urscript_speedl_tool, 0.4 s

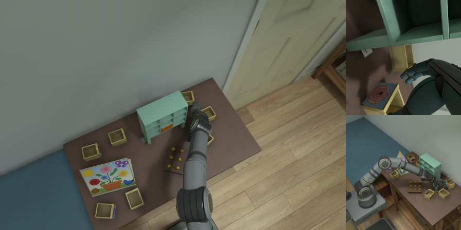R 147 1038 466, 45 87 23, -45 0 89, 68, tips 13 -1 104, 20 80 106, 6 79 106. Base. Camera 1098, 2 91 41, 100 -2 0

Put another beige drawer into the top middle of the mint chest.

speedl(in_tool([0.009, -0.001, 0.059, 0.00, 0.00, 0.00]), a=5)
rq_move(81)
set_thumb([0.000, 0.022, 0.000])
set_index([0.000, -0.013, -0.001])
set_middle([0.000, -0.017, 0.000])
set_base([0.000, 0.000, 0.000])
